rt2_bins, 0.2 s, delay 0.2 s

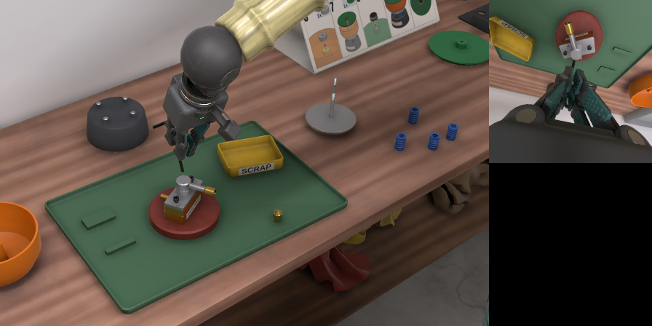R 730 94 167, 40 -11 -91, 25 97 -1, 4. Camera -2 807 957, 50 -59 -63, -75 -66 3

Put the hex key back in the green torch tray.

0 139 144 123 139 173 129 255
